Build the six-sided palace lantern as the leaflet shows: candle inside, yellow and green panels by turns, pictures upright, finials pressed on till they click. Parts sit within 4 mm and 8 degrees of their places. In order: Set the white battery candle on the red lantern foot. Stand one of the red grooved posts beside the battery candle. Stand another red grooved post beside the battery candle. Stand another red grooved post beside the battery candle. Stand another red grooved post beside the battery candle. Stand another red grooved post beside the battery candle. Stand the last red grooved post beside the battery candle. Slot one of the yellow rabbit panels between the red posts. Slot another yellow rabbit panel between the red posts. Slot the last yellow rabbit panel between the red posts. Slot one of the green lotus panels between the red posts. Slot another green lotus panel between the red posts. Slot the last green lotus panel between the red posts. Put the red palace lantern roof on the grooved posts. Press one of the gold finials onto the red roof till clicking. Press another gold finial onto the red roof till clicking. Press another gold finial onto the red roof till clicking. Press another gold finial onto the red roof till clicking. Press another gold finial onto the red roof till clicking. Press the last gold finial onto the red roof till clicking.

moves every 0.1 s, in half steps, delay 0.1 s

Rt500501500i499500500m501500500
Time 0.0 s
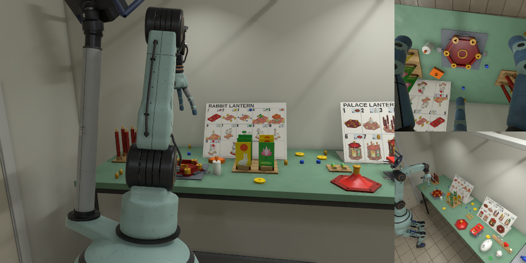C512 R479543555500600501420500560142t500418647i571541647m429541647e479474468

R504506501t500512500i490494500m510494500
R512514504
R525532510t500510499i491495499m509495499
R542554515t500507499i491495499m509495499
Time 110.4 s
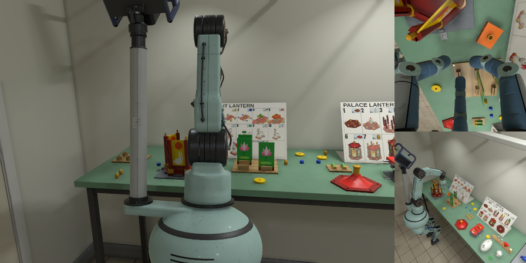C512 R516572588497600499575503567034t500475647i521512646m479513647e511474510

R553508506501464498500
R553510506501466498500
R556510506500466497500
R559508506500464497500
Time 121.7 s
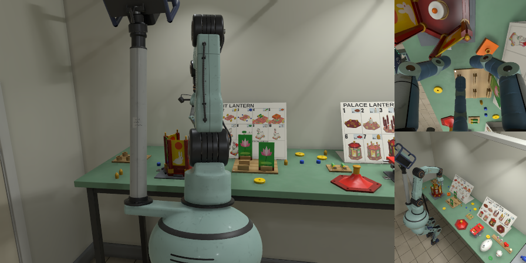C512 R504566590499600500571501571034t500475646i521512646m479513647e509473510

R588520534501464498500
R591520533501464498500
R594522536501464498500
R594522536501466498500
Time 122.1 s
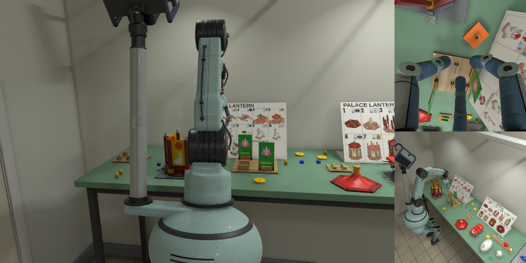C512 R526571598499600500545501589034t500475646i521512646m479513647e514478520

R597522535501466498500
R591520533501472498500
R582518531501478498500
R563514524501486498500
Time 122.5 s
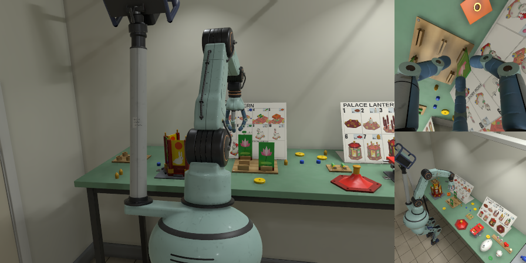C512 R546575606499600500524500597034t500475646i521512646m479513647e522484529

R543510516501492498500
R524506509
R509502505
hold
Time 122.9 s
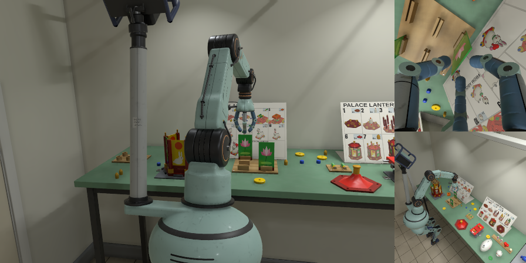C512 R555577609499600500518500598034t500475646i521512646m479513647e524487532

R500500500
hold
hold
R500510503500502500500t500504500i496498500m504497500
R499518504500504500500
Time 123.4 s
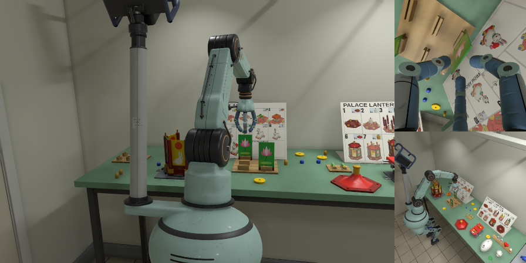C512 R555577609500600500519500598034t500475646i521512646m479513647e525487532

R500526503500504500500t500504500i496498500m505497500
R500530500t500504500i496498500m505497500
R500526500500502500500t500504500i496498500m505497500
R500518500t500504500i496498500m505497499
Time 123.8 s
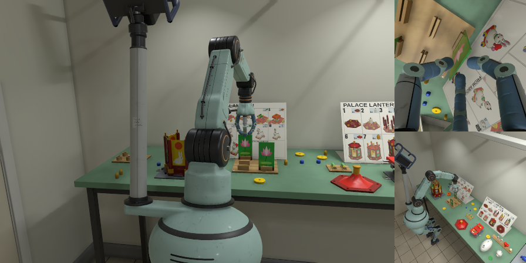C512 R555582610500600500521500598023t500480646i517510646m484510647e525489534

Rt500504500i496498500m505497499
R500502500t500504500i496498500m505497500
Rt500504500i496497500
Rt500504500i496497500m504498500
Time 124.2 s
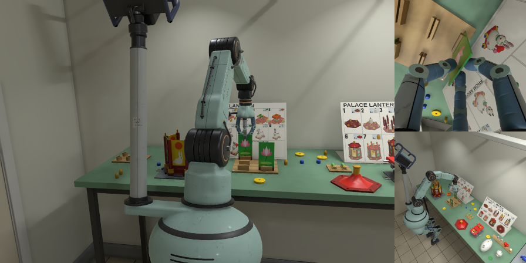C512 R555584609500600500522500598010t500486646i512507647m490506647e525489535

Rt500504500i496497500m505497500
Ri496498500m505497500
Rt500499500i495497500m500500499
R500498500t500501499i496498499m501498498
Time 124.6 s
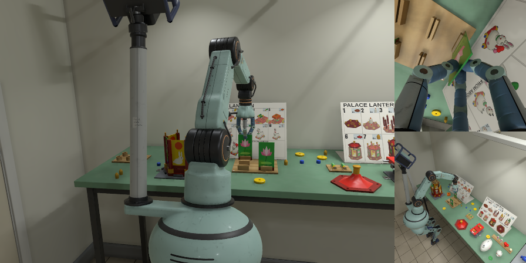C512 R555584610500600500522500598004t500489647i509505647m494505648e525489535

R500490500t500507497i493496496m508494495
R500474500t500513494i487492491m516491491
R499446502t500516492i483490487m520489487
R494424501
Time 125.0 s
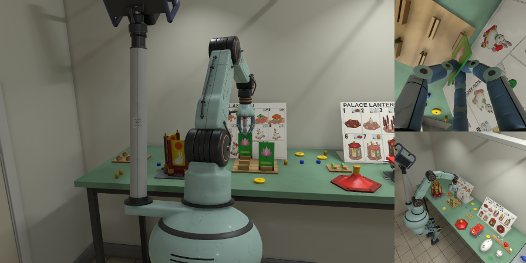C512 R555582610500600500522500598000t500489647i506504647m495504647e525489534

R478418496m518489487
R456424491
R432434490
R414448486
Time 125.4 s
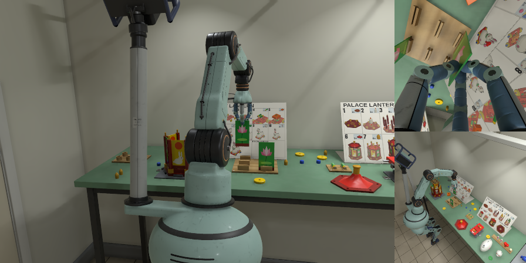C512 R550565609500600500522500598000t500490646i506504646m495504646e522484529

R406452484
R406454484
R406456484
R406456484
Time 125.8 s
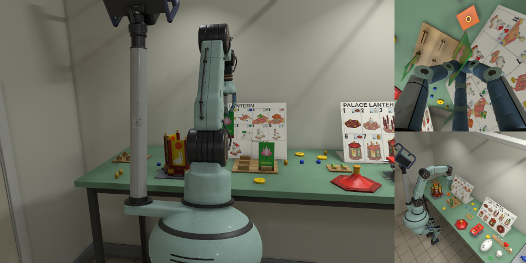C512 R530554606500600501522499598000t500490646i506504646m495504646e515479521

R406454484
R406454484
R404456483
R406462484
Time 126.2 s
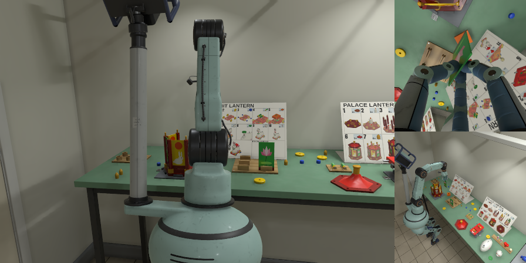C512 R509544602500600501522499598000t500490646i506504646m495504646e510476515

R410476485
R416488487
R433496488
R456500491
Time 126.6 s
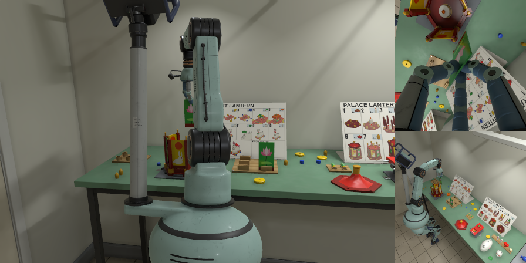C512 R489538599500600500522500598000t500490646i506504646m495504646e506475514

R475502496
R488502499
hold
hold
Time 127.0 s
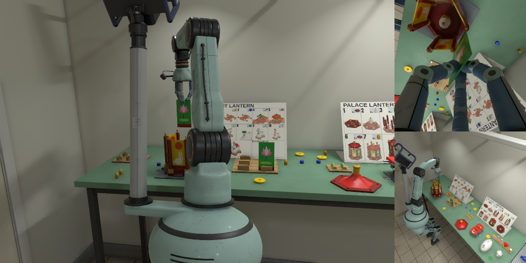C512 R483538598500600500522500598000t500490646i506504646m495504646e505475514

hold
R500502500
R503506500
R503508500
R503508500
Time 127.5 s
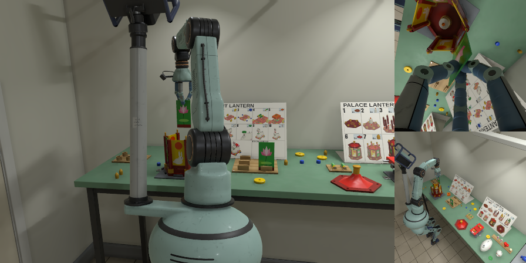C512 R483539598499600500522500598000t500490646i506504646m495504646e505475514

R503508500
R502510501
R500510500
R500510500
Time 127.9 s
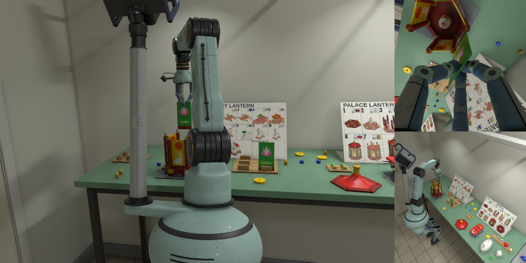C512 R483541598499600500522500598000t500490646i506504646m495504646e505475514

R500510500
R500512500
R500512500
R500510500
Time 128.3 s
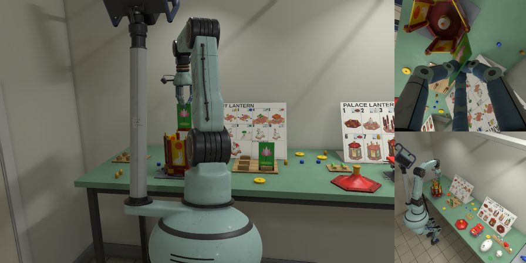C512 R483543598499600500522500598000t500490646i506504646m495504646e505475514

R500510500
R500510500
R500510500
R500510500
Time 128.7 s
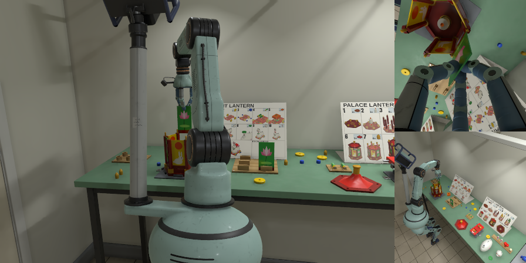C512 R483546598499600500522500598000t500490646i506504646m495504646e505475514

R500508500
hold
hold
hold
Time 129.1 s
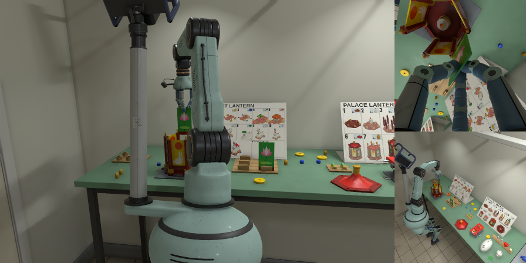C512 R483547598499600500522500598000t500490646i506504646m495504646e505475514

R500510500498500499500
R500522500
R500540500
R500556500
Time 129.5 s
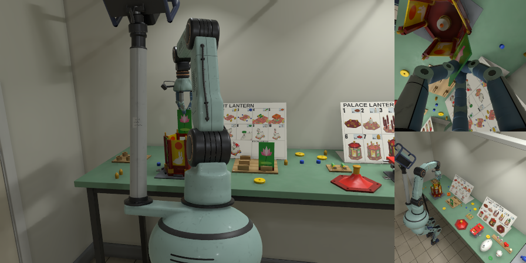C512 R483552598500600499522501598000t500490646i506504646m495504646e505475515

R500570500
R500576500
R500576500
R500568500
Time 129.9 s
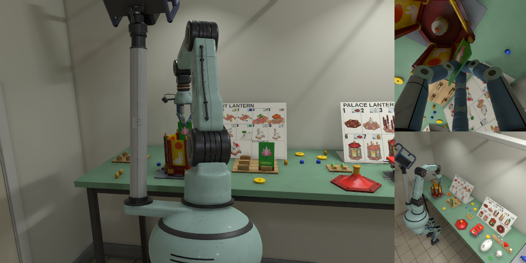C512 R483566598500600499522501598000t500490646i506504646m495504646e504477518

R500552500
R500538497
R498522499
R500512500
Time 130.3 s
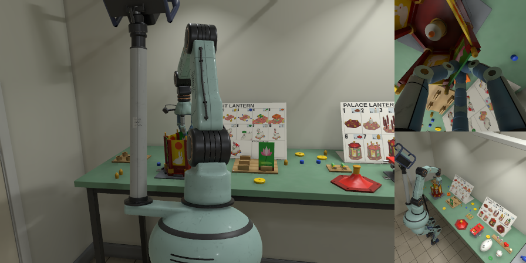C512 R483577598500600499522501598000t500490646i506504646m495504646e503478522

R500506500
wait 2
Rt500507496i491495494m509494494
Rt500501500i499500500m501500500
Rt500498500i502501500m498501500
Rt500496500i503502500m496502500
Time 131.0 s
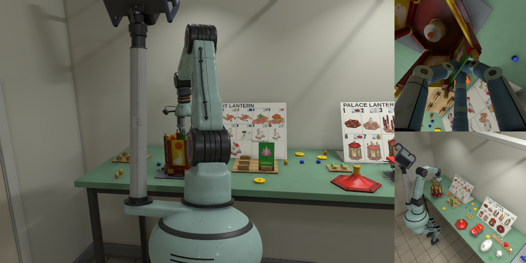C512 R483578598500600499522500598001t500489647i507504647m495504647e503479522

Rt500490499i509505499m489505499
Rt500483499i513507500m485508500
R500490500t500490500m488506500
R503476500
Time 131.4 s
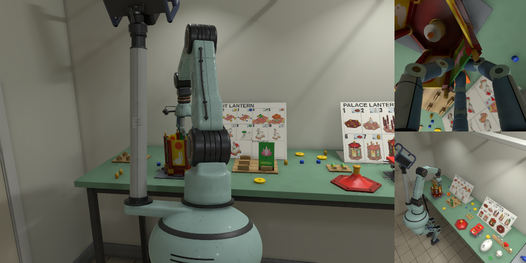C512 R483578598500600499522501598027t500475646i517510646m483510646e503479522

R511454499
R525442494t500501500
R551448484
R574468477
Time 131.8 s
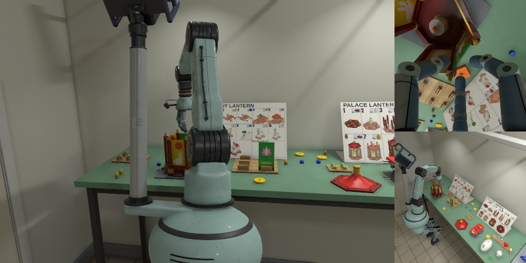C512 R486569597500600500522500598034t500474647i521512647m479512646e505477518

R589488474
R599504471498498499500
R600512469
R599516471
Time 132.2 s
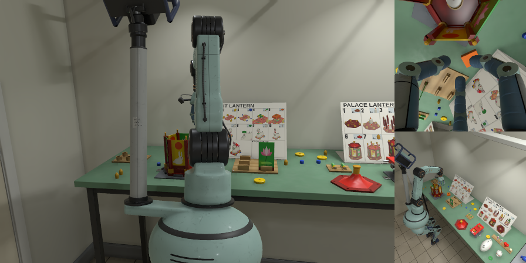C512 R504565591500600500521501598034t500475646i521512647m479512646e509474510

R596516471501498498500
R597516470
R600518469
R597518470
